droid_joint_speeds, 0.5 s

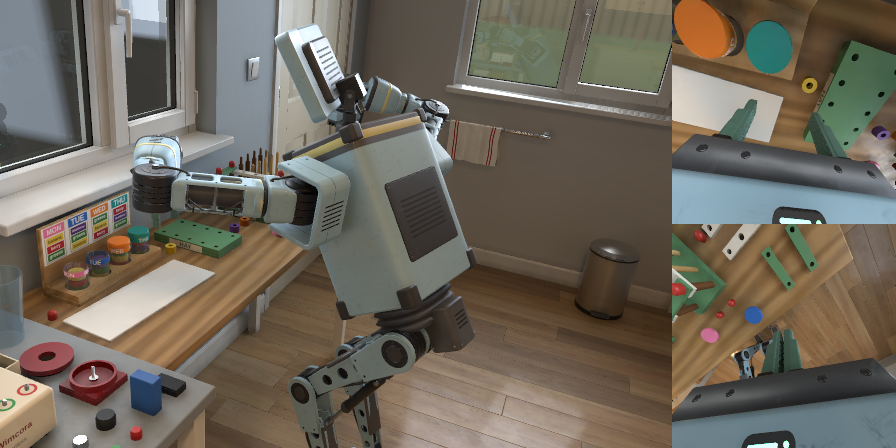R joints 156 71 -104 110 -73 103 -130, 438 -390 255, 0 0 -100, -17 -98 0, 3. L joints 128 53 -95 101 -86 90 -117, 528 298 131, 0 0 -100, 28 -96 0, 73. Torso joints 342. Base. Camera -787 1291 832, 54 -75 -39, -78 -61 9

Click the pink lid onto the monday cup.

[0.01, 0.00, 0.00, 0.00, 0.00, 0.00, 0.00, 0.94, -0.06, -0.40, 0.00, 0.22, -0.04, -0.09, 0.62, 0.34, -0.002, 0.000, 0.000, 0.000]
